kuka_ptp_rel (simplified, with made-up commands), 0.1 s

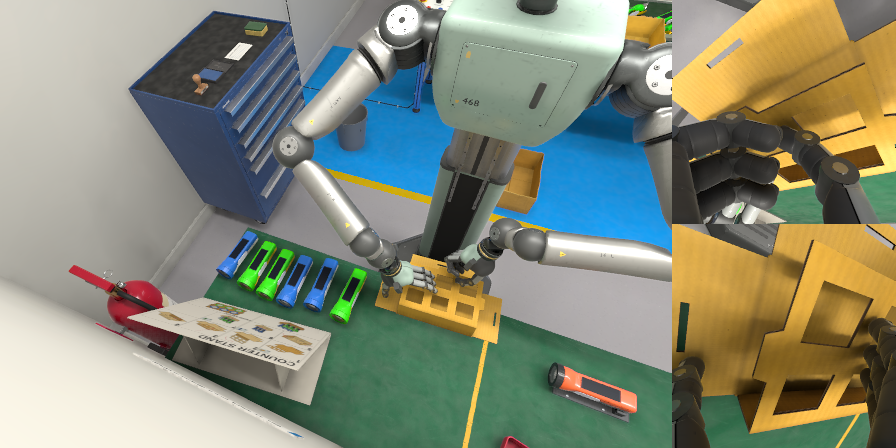R joints 60 33 -106 96 -44 -9 24, 376 -55 848, -13 37 -92, -46 80 39, 126, tips 0 -77 144, 23 74 146, 0 74 147, -23 74 147. L joints 47 41 -103 122 -40 -55 22, 299 71 879, 22 -23 -95, 52 85 -8, 0, tips 0 0 145, 23 -11 109, 0 -11 108, -23 -10 108. Torso joints 918. Base. Camera 808 4 1872, -45 -30 -84, -45 89 -8

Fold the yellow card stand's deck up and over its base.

L: PTP_REL {A1 -0.22, A2 -0.41, A3 0.34, A4 0.86, A5 -1.50, A6 -0.95, A7 1.58}
